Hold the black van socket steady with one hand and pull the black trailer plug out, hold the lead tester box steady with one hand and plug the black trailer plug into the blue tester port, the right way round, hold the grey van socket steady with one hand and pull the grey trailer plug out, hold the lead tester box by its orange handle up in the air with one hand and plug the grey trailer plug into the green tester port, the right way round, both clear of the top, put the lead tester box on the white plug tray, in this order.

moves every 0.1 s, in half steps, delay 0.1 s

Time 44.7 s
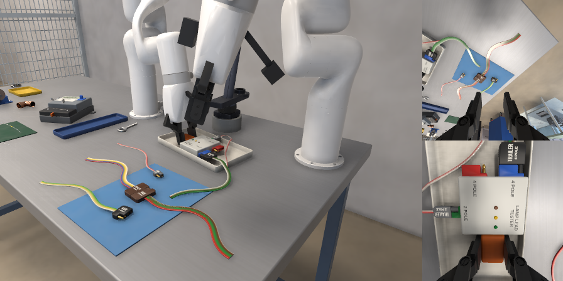C523 R484583445514598487427502431033e443448510 L496535362472596502491500400037e562453452

hold
hold
hold
hold
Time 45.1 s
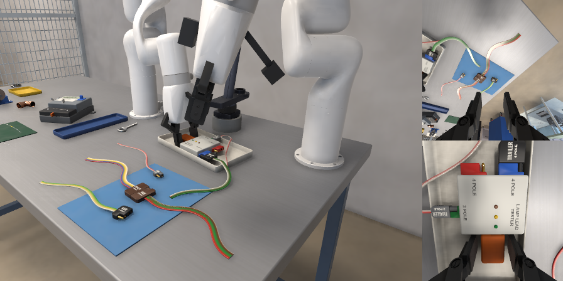C523 R484583445514598487427501431051e444448510 L496535362472596502491500400037e562453452

R500498500
R502490499
R502478499
R499458498502500501500
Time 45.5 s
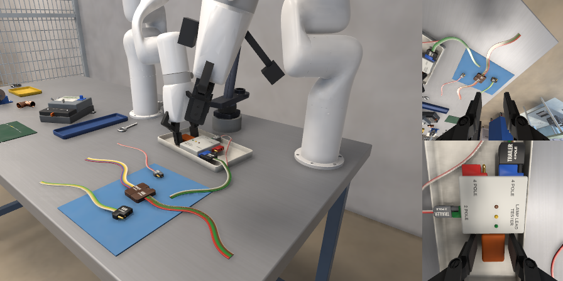C523 R484581445514598487427501431052e441448511 L496535362472596502491500400037e562453452

R497438497505500503500e428498540
R492418488506500507500e423502546
R486408485511500511500
R485404481514500515500
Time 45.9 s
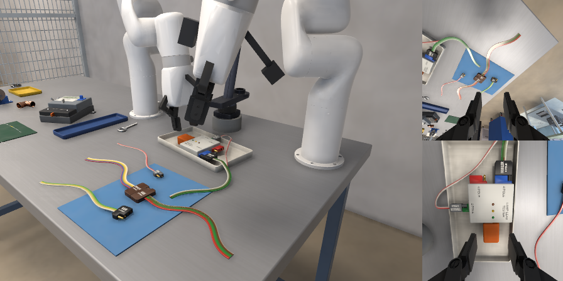C523 R483569444511599489427500431052e430448518 L496535362472596502491500400037e562453452

R485408481516500514500
R488430487514500513500
R492454492511500509500
R498480499
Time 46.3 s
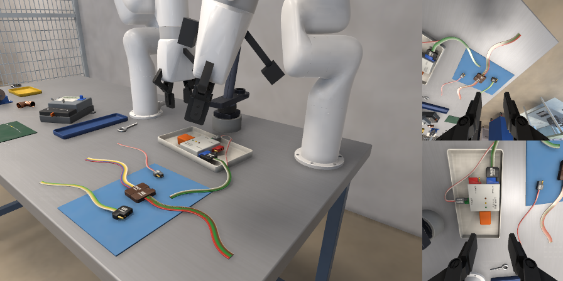C523 R480553441502600498427500432052e424449523 L496535362472596502491500400037e562453452

hold
hold
hold
hold
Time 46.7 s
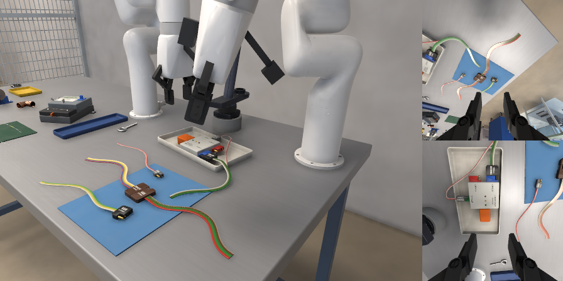C523 R480551441501600500427500431052e425449523 L496535362472596502491500400037e562453452

hold
hold
hold
hold
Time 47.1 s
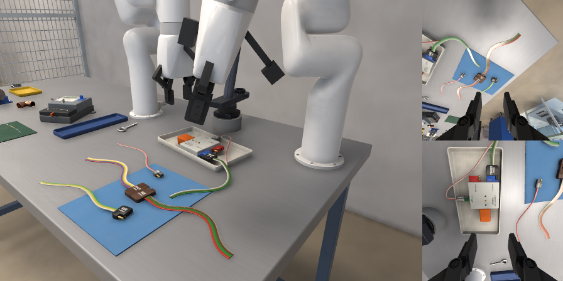C523 R480551441500600500427500431052e425449522 L496535362472596502491500400037e562453452

hold
hold
hold
hold
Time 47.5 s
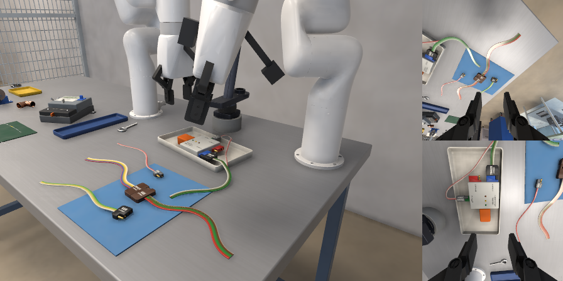C523 R480551441500600500427500431052e425449522 L496535362472596502491500400037e562453452

done
